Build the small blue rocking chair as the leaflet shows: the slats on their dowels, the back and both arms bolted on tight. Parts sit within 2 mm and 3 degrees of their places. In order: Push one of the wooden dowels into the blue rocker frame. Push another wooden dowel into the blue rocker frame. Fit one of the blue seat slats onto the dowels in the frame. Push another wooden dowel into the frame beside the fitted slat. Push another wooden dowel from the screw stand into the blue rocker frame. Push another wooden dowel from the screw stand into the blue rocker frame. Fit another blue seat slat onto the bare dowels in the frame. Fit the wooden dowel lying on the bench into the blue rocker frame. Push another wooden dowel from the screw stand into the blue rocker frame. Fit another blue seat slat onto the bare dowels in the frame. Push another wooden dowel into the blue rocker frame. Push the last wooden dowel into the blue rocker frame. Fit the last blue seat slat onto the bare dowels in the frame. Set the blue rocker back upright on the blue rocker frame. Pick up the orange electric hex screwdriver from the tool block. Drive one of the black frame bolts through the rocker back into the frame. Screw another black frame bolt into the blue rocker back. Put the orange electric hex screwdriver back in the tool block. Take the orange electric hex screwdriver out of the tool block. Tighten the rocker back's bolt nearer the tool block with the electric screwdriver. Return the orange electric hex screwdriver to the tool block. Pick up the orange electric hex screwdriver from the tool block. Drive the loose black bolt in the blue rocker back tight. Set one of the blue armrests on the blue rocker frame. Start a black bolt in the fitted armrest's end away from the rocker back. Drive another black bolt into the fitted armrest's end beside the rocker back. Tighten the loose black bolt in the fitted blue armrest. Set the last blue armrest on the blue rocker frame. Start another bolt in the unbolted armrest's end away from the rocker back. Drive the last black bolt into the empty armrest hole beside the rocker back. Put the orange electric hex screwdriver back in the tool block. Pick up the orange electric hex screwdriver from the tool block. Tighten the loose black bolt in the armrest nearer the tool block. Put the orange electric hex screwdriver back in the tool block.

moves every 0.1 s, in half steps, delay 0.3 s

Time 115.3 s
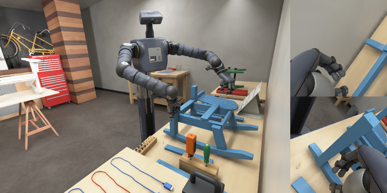C518 R527602454500600500537500593017t515531624i524563625m506563625r490541566l479539559e455523466 L627576476500600500461500592017t515469624i524438625m506437625r490460566l479461560e643519571

B500500420
B500500423
B500500428
B500500433
B500500440
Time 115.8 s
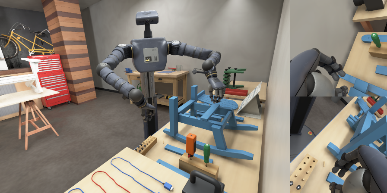C518 R487602454500600500563500578017t515531624i524563625m506563625r490541566l479539559e423523486 L589577445500600500490500600017t515469624i524438625m506437625r490460566l479461560e634519531

B500500446
L503500500 B500500454
B500500463
L504500501 B500500472
R503498500 B500500482
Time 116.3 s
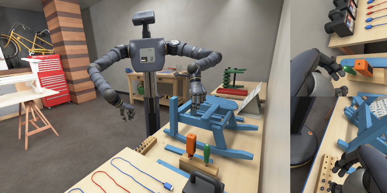C518 R459602462500600500579500561017t515531624i524563625m506563625r490541566l479539559e405523507 L556576430500600500513500599017t515469624i524438625m506437625r490460566l479461560e620519505

R504498499 B500500491
L503500500500498500500
hold
hold
hold
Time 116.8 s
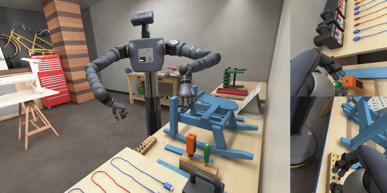C518 R450602466500600500584500555017t515531624i524563625m506563625r490541566l479539559e400523513 L545576426500600500521500598017t515469624i524438625m506437625r490460566l479461560e615519498

R499474501
R500446500
R500422500
R501416501e477456503
R500426500
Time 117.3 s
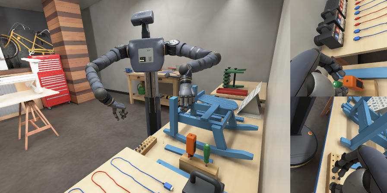C518 R450599465500600500584500555017t515531624i524563625m506563625r490541566l479539559e399520513 L545577426500600500520500598017t515469624i524438625m506437625r490460566l479461560e615519498

R500446500
R499472501
R499490499
hold
hold
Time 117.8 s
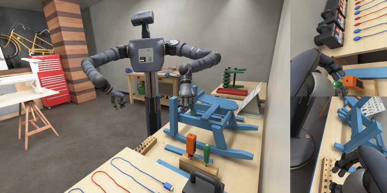C518 R450581465500600500584500555017t515531624i524563625m506563625r490541566l479539559e394512514 L545577426500600500520500598017t515469624i524438625m506437625r490460566l479461560e615519498

R501500501
B500500502
B500500507
B500500513
B500500519
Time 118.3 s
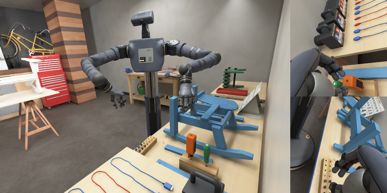C518 R451580465500600500584500555017t515531624i524563625m506563625r490541566l479539559e395512514 L545577426500600500520500598017t515469624i524438625m506437625r490460566l479461560e615519498

B500500525
L503500500 B500500530
B500500534
B500500539
R501500499 L501500501 B500500544
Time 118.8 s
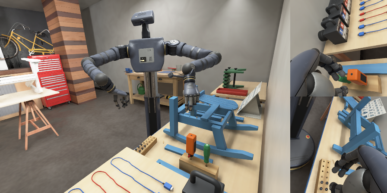C518 R458580462500600500580500560017t515531624i524563625m506563625r490541566l479539559e400512506 L555577429500600500513500599017t515469624i524438625m506437625r490460566l479461560e621519507

B500500549
B500500553
L501500501 B500500558
R501498501 B500500562
B500500565
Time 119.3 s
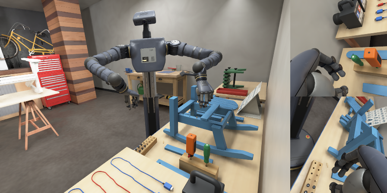C518 R478581456500600500569500572017t515531624i524563625m506563625r490541566l479539559e414512489 L579577439500600500498500600017t515469624i524438625m506437625r490460566l479461560e632519527

B500500569
L501498501 B500500572
B500500575
B500500578
B500500581
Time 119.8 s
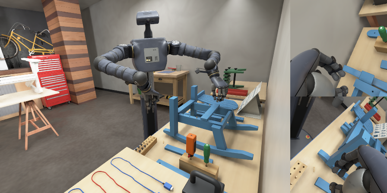C518 R508580452500600500550500586017t515531624i524563625m506563625r490541566l479539559e440512469 L611577460500600500474500597017t515469624i524438625m506437625r490460566l479461560e642519559

B500500583
B500500584
L499500501 B500500586
B500500587
B500500589
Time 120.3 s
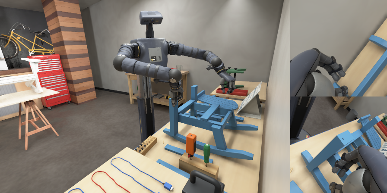C518 R546580458500600500523500597017t515531624i524563625m506563625r490541566l479539559e476512454 L642576496500600500447500585017t515469624i524438625m506437625r490460566l479461560e642519600

B500500589
R500500503 B500500589
B500500588
B500500588
B500500588
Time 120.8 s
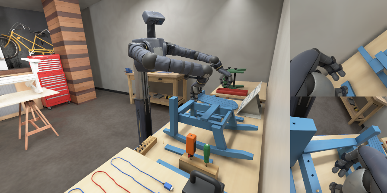C518 R583580477500600500491500600017t515531624i524563625m506563625r490541566l479539559e519512451 L662577543500600500423500563017t515469624i524438625m506437625r490460566l479461560e629519643

B500500587
B500500585
B500500582
B500500580
B500500578
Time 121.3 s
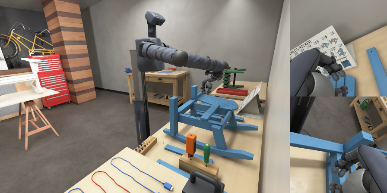C518 R612580508500600500459500591017t515531624i524563625m506563625r490541566l479539559e559512462 L666577595500600500407500536017t515469624i524438625m506437625r490460566l479461560e603519678

B500500575
B500500572
R500500497 B500500568
B500500565
B500500561
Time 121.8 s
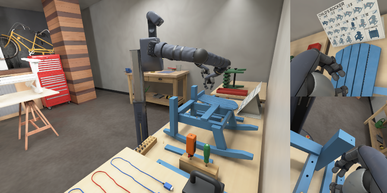C518 R629580541500600500435500576017t515531624i524563625m506563625r490541566l479539559e591512481 L656577640500600500400500507017t515469624i524438625m506437625r490460566l479461560e572519702

B500500557
B500500552
B500500548
L501500499 B500500543
B500500539
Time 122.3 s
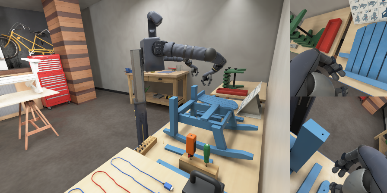C518 R635580569500600500419500559017t515531624i524563625m506563625r490541566l479539559e611512502 L639577672500600500401500485017t515469624i524438625m506437625r490460566l479461560e544519713

B500500533
R500500497 L500498497 B500500528
B500500523
B500500518
R500500497 L501500499 B500500512
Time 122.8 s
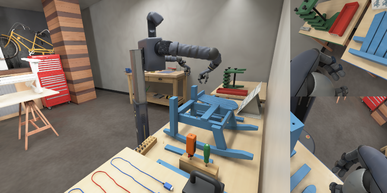C518 R636580588500600500412500547017t515531624i524563625m506563625r490541566l479539559e621512517 L624577690500600500405500470017t515469624i524438625m506437625r490460566l479461560e526519717

B500500506
L501500499 B498500502
B490500500
B479500500
R493496499 B467500500
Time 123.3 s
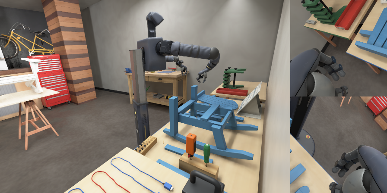C518 R635581594500600500409500542017t515531624i524563625m506563625r490541566l479539559e623512521 L619577696500600500406500466017t515469624i524438625m506437625r490460566l479461560e521519717

B457500500
B447500499
R494496497 B440500499
B436500500
B433500500
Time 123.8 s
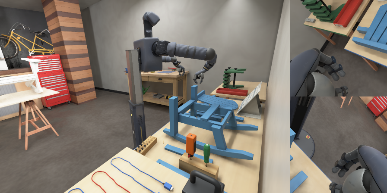C518 R621581589500600500409500542017t515531624i524563625m506563625r490541566l479539559e606512515 L605577690499600500406499466017t515469624i524438625m506437625r490460566l479461560e504519711

B433500500
B435500500
B439500500
B445500500
B453500499
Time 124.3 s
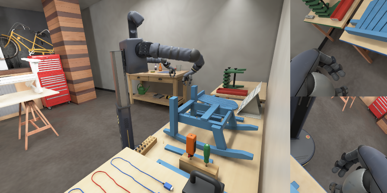C518 R588580576500600500410500543017t515531624i524563625m506563625r490541566l479539559e573512502 L572576677500600500406500466017t515469624i524438625m506437625r490460566l479461560e471519698

B463500500
B474500500
B486500500
B496500495
B500500481
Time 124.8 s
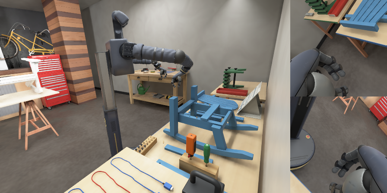C518 R564580566500600500410500543017t515531624i524563625m506563625r490541566l479539559e552512493 L548576668500600500406500466017t515469624i524438625m506437625r490460566l479461560e450519690

L507504499 B501500463
R503500494 B500500451
B500500453
B500500466
B500500485
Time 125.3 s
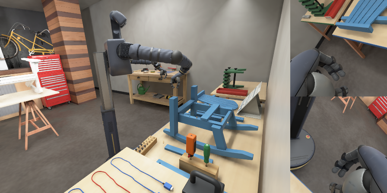C518 R564581558500600499413500549017t515531624i524563625m506563625r490541566l479539559e545512483 L555577660500600500404500472017t515469624i524438625m506437625r490460566l479461560e461519687

R499500510 L499502510
hold
R499500504
hold
hold
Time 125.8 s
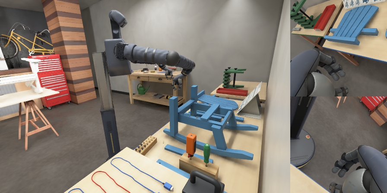C518 R563580546500600500417500556017t515531624i524563625m506563625r490541566l479539559e540512476 L563577649500600500402500480017t515469624i524438625m506437625r490460566l479461560e469519686

hold
hold
hold
L499500501
hold
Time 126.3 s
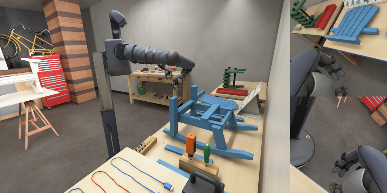C518 R563580546500600500417500556017t515531624i524563625m506563625r490541566l479539559e540512476 L563576649500600500402500480017t515469624i524438625m506437625r490460566l479461560e469519686

R500504497 L500504497
R500518500e500518500 L501518499e500518500
R500536500e500536500 L500534500e500536500
R500548500e500546500 L500548503e500546500
R501554501e499550501 L501554501e499548499
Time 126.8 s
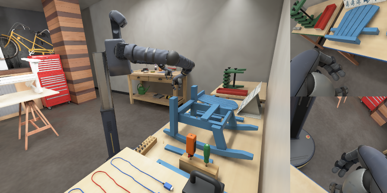C518 R563581546500600500417500556017t515531624i524563625m506563625r490541566l479539559e540514476 L563577649500600500402500480017t515469624i524438625m506437625r490460566l479461560e469521686

R500548500e499546501 L500548500e500544500
R499542499e500542500 L499542499e500542500
R499540499e500540500 L499540499e500542500
R500538500e500540500 L500538500e500540500
R500526500e500534497 L500526500e500534503
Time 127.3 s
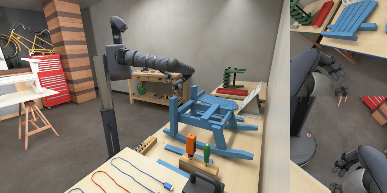C518 R563594547500600500417500556017t515531624i524563625m506563625r490541566l479539559e540526477 L563590649500600500402500480017t515469624i524438625m506437625r490460566l479461560e469533685

hold
hold
hold
hold
L500502500
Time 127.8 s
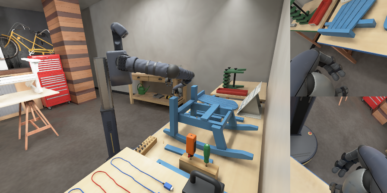C518 R563600546500600500417500556017t515531624i524563625m506563625r490541566l479539559e540533476 L563597649500600500402500480017t515469624i524438625m506437625r490460566l479461560e469539686

B500500498
B500500487
B500500468
L501498496 B500500450
R501502493 B500500440
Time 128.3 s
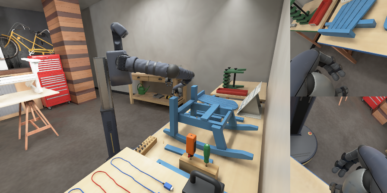C518 R563600546500600500417500556017t515531624i524563625m506563625r490541566l479539559e539533475 L563597649500600500402500481017t515469624i524438625m506437625r490460566l479461560e471539685

B500500440
L500500497 B500500447
R497498503 B500500462
L497502506 B500500481
R500498506 L499500507 B507500496
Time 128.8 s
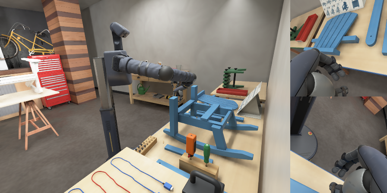C518 R560601521500600500429500571017t515531624i524563625m506563625r490541566l479539559e522533456 L579596622500600500400500500017t515469624i524438625m506437625r490460566l479461560e496539675

L499500507 B520500502
B536500502
B547500501
B553500500
B550500500
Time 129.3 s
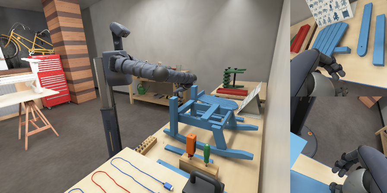C518 R562599516501600500433500574017t515531624i524563625m506563625r490541566l479539559e526533453 L586596616500600500400500504017t515469624i524438625m506437625r490460566l479461560e508539673

B541500500
B526500500
B510500502
B500500514
B498500530
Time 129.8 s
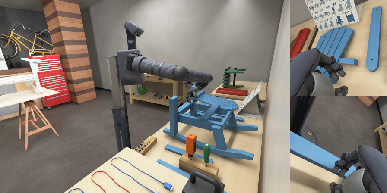C518 R589601515499600500433500574017t515531624i524563625m506563625r490541566l479539559e549533452 L613597615499600500400499504017t515469624i524438625m506437625r490460566l479461560e531539673

R496498504 L496498504 B499500540
R504502507 B500500535
B500500518
R501500496 L503500494
L499496490
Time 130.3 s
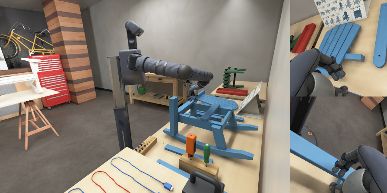C518 R591600526500600500427500568017t515531624i524563625m506563625r490541566l479539559e558533461 L606596627500600500400500496017t515469624i524438625m506437625r490460566l479461560e518539678

hold
hold
hold
hold
hold
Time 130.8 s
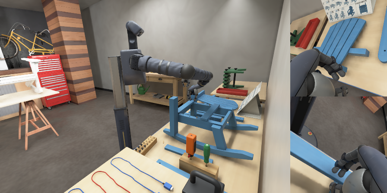C518 R591600527500600500426500567017t515531624i524563625m506563625r490541566l479539559e559533461 L605596629500600500400500494017t515469624i524438625m506437625r490460566l479461560e518539679

hold
hold
hold
B497500500
B485500500
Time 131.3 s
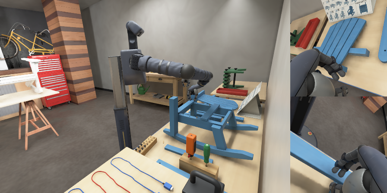C518 R591600528500600500426500567017t515531624i524563625m506563625r490541566l479539559e559533461 L605596629500600500400500494017t515469624i524438625m506437625r490460566l479461560e518539679

B469500501
B456500501
B451500501
B454500501
B465500501
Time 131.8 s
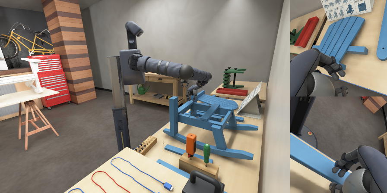C518 R585601527499600500426499567017t515531624i524563625m506563625r490541566l479539559e548533460 L599598629499600500400499494017t515469624i524438625m506437625r490460566l479461560e506539678

B482500500
B496500503
B501500509
B501500519
B500500528
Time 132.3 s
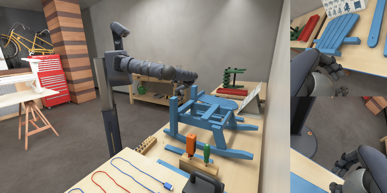C518 R564600526501600500425500567017t515531624i524563625m506563625r490541566l479539559e533533460 L577596628500600500400500494017t515469624i524438625m506437625r490460566l479461560e491539677

R490494504 L490494504 B500500537
B500500545
L503504503 B500500553
B500500560
B500500566
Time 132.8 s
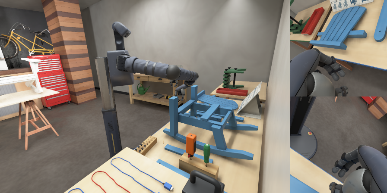C518 R567600538500600500419500559017t515531624i524563625m506563625r490541566l479539559e543533471 L571596641500600500401500485017t515469624i524438625m506437625r490460566l479461560e477539682

R496496501 B500500571
L496498501 B500500575
B500500579
L500500500 B500500582
R500500500 B500500583
